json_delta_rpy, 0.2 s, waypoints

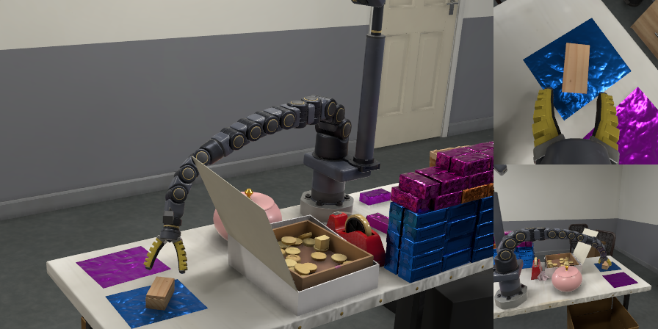R 649 185 60, 38 43 -82, 75 -67 0, 60. Camera 1398 1621 894, -53 -78 -33, -84 55 4

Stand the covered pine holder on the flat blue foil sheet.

{"arm": {"position": {"x": -10.8, "y": -19.7, "z": 34.0}, "rotation": {"roll": -0.1, "pitch": 0.1, "yaw": 0.0}, "grip": 0.79}}
